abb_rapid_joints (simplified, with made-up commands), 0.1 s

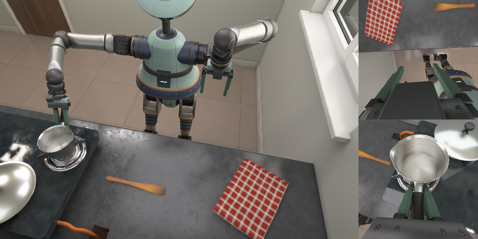R joints 125 82 -122 108 -94 56 16, 502 -393 191, 57 11 -81, 20 -98 0, 25. L joints -20 138 51 95 137 -103 40, 358 252 404, 0 0 -100, 0 -100 0, 80. Torso joints 369. Camera 979 200 1014, -60 -8 -80, -16 99 3
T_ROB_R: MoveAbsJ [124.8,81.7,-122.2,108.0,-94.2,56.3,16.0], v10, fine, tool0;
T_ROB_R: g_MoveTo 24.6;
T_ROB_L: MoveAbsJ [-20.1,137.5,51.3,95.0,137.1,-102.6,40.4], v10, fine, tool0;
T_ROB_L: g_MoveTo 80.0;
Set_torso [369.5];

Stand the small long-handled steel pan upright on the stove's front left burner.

T_ROB_R: MoveAbsJ [124.7,81.3,-122.1,107.5,-93.5,56.6,15.7], v20, fine, tool0;
T_ROB_R: g_MoveTo 51.6;
